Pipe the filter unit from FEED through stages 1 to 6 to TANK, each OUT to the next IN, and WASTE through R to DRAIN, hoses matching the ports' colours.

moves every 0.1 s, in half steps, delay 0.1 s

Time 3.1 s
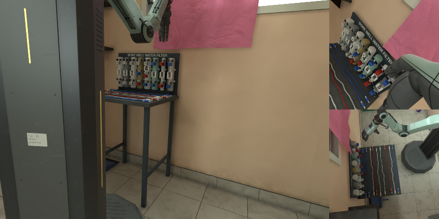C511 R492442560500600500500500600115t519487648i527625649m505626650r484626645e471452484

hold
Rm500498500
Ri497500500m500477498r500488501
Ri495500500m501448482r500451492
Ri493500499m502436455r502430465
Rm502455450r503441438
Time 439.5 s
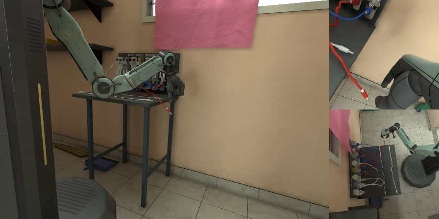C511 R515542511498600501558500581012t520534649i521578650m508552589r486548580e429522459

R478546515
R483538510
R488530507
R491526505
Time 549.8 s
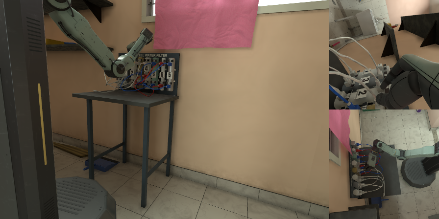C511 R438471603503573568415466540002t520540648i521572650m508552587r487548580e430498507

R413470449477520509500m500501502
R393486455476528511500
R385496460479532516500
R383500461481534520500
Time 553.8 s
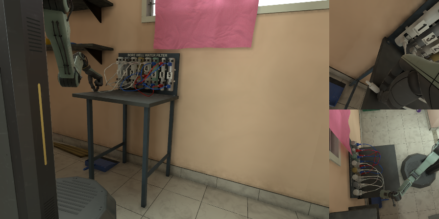C511 R365539600503600497559500581000t519547648i522565649m508553586r486549577e370516498

R491504505534500547500m500500498r500500498
R491504505534498547500m500500498r500501498
R492506507533498546500m500500497r500501498
R494506506526500538500r500501498
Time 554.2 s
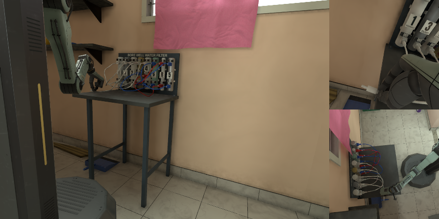C511 R362539602470593522558500581000t520548647i523563649m508553584r486550574e378524486

R495506503519500528500m500500497r500500498
R497504502511500515500t500495502i499505502m500500507r500499506
Rm500500507r500499506
Ri499505501m500500506r500499506
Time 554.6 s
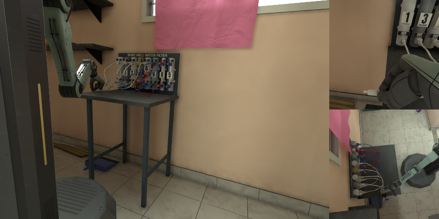C511 R360539603458586530558500581000t520544648i522567650m508552588r486549578e380526480

Rt500499500
Rm500500501
hold
hold
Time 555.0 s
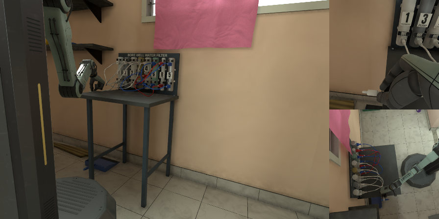C511 R360539603458586530558500581000t520544648i522569650m508552590r486548580e380526480

hold
hold
hold
hold
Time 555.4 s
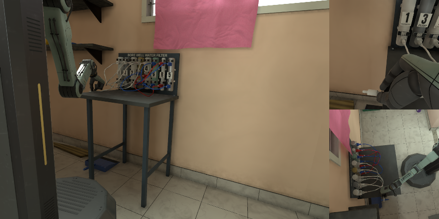C511 R360539603458586530558500581000t520544648i522569650m508552590r486548580e380526480

Rt500499500i500501500
Rt500495500i499504500
R497498502499498498500t500492500i499507500
R481500511495490491500
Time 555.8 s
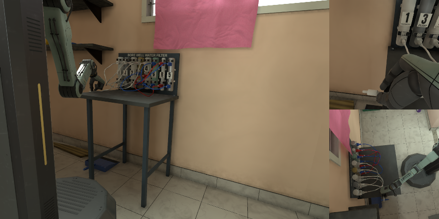C511 R360539603458586529558500582004t520539648i521573650m508552590r486548580e380526481

R467504519491482484500
R474514515492484486500
R490520506494488490500
R498514501
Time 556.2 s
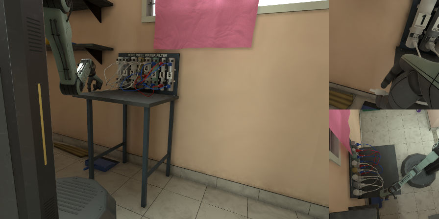C511 R356542606464591520548500588009t520536648i521576650m508552590r486548580e378524487

hold
hold
Rt500501500i500498500
Rt500504500i500495500
hold
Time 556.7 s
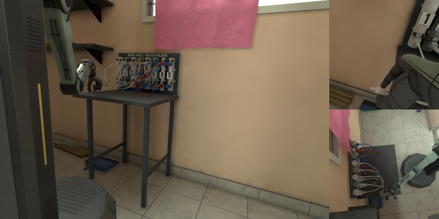C511 R356543606465592519548500588007t520537648i521574650m508552590r486548580e378524487

Rt500504500i501495500
Rt500504500i501495500
Ri501495500
Ri500496499
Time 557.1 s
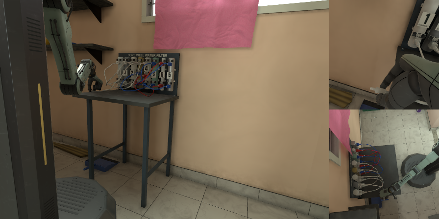C511 R356543606465591520548500588002t520540649i522570651m508552590r486548580e378524487

Rt501509497i502490496m500500497r500500497
Rt502517494i503484493m500499496r500500496
Rt502519493i503483493
Ri502483494m500500496r500500496
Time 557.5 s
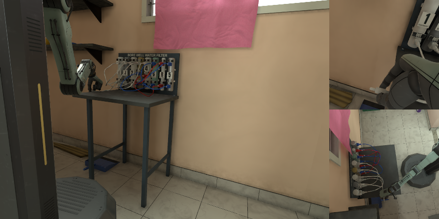C511 R356543606465591520548500588000t520542648i522568650m508552586r486548576e378524487

Rm500500496
Ri503482493m500500496r500500497
Rt502516495m500500496r500501497
hold
